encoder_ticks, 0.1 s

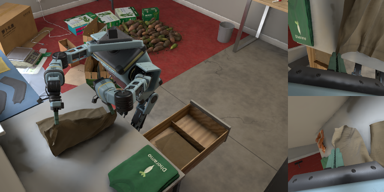R joints 121 0 -86 62 88 -54 79, 637 152 434, 37 55 -75, -12 -77 -63, 2. L joints 136 33 -109 140 104 -98 93, 294 211 337, -5 45 -89, -16 -89 -44, 3. Torso joints 415. Base. Camera 925 1214 1558, -49 -55 -68, -75 66 2
3429,2046,1065,2754,3049,1431,2943,2,3591,2425,808,3635,3231,934,3110,3,415,0,0,2048

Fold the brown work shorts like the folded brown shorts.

3429,2047,1065,2756,3048,1432,2943,0,3591,2424,808,3635,3231,934,3112,0,415,0,0,2048
